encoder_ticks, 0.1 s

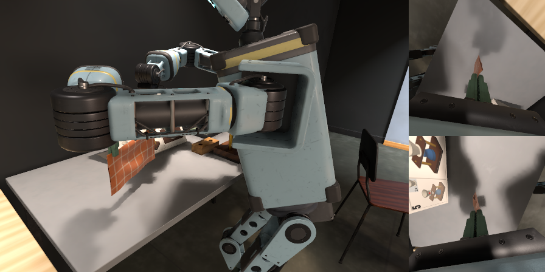R joints 121 25 -104 108 -82 78 0, 428 -71 202, 0 0 -100, -99 16 0, 2. L joints 109 38 -90 108 -90 90 -29, 456 152 200, 0 -1 -100, 99 -15 0, 2. Torso joints 466. Base. Camera 68 782 531, 16 -92 -36, -98 -18 4
3428,2330,868,3274,1119,2940,2045,2,3289,2478,1026,3276,1027,3071,1722,2,466,0,0,2048

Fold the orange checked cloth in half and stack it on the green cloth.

3428,2334,868,3277,1118,2940,2044,3,3290,2474,1026,3276,1027,3072,1725,3,466,-1,-6,2039
